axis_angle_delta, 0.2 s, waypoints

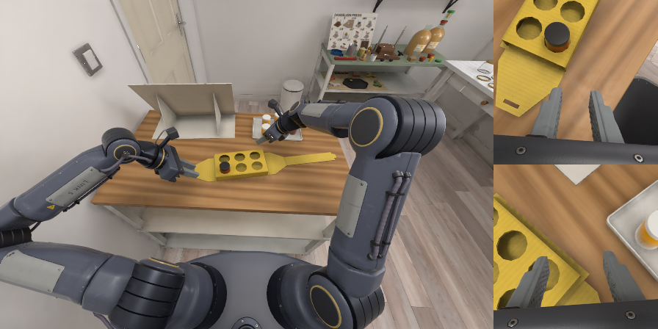R 603 -68 104, 36 49 -79, 80 -59 -1, 55. L 398 182 145, 27 -51 -82, -88 -47 0, 28. Base. Head 0 52. Camera 48 1 629, 61 0 -79, 0 -100 0

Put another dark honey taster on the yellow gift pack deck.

right position: 3.5 -4.4 -0.2; rotation: -0.08 -0.06 -1.00 7.0
left position: 0.0 0.0 0.0
base: 0.0 0.0 0.0
head: 0.6 -0.1
